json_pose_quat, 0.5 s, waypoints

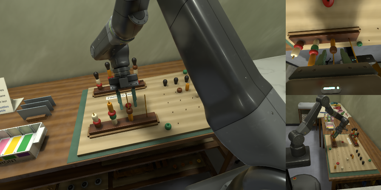R 496 208 118, -50 4 -87, -8 -100 0, 46. Base. Camera 16 243 533, 77 -16 -61, -27 -96 -9
{"arm": {"position": [0.496, 0.208, 0.118], "rotation": [0.010, -0.966, 0.036, 0.257], "gripper": 0.046}, "base": [0.000, 0.000, 0.000]}

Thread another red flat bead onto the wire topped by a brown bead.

{"arm": {"position": [0.548, 0.204, 0.116], "rotation": [-0.031, -0.959, -0.115, 0.257]}}
